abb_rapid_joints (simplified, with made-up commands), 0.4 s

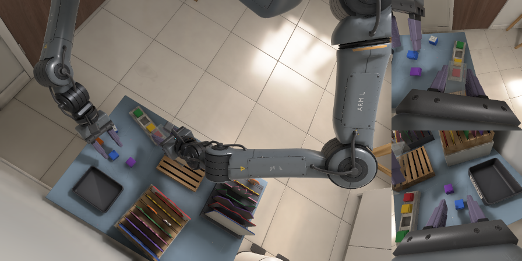R joints 34 25 -60 68 -48 -2 -161, 484 -26 61, 9 69 -72, 99 -13 0, 48. L joints 47 45 -90 97 -38 4 -152, 347 69 94, -11 -67 -74, -99 17 0, 42. Torso joints 640. Base. Camera 610 190 947, -38 -5 -92, -60 77 21
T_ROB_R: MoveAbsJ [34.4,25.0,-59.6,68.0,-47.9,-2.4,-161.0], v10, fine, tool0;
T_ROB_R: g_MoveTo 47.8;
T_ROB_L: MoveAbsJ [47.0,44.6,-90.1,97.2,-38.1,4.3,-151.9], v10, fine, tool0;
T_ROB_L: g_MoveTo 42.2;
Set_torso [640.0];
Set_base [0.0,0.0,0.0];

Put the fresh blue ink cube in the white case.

T_ROB_R: MoveAbsJ [36.3,22.1,-61.4,61.7,-48.0,0.2,-163.9], v80, fine, tool0;
T_ROB_L: g_MoveTo 33.0;
Set_base [-0.1,0.0,0.0];
